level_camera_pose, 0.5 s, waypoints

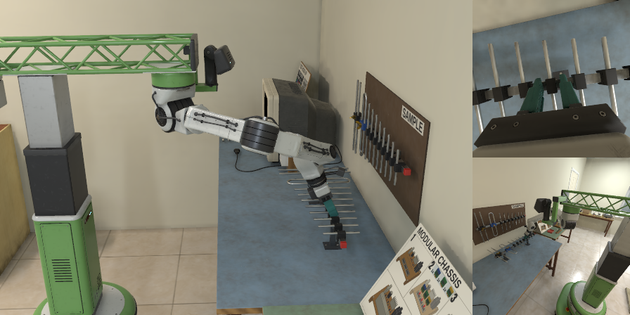R 324 850 1660, 44 90 1, 3 0 -100, 32. Base. Camera 978, -1 36 93, 100 2 0
R581713665544590501503500400032 B500500500

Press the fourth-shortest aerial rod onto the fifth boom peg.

R570697665544590501503500400070
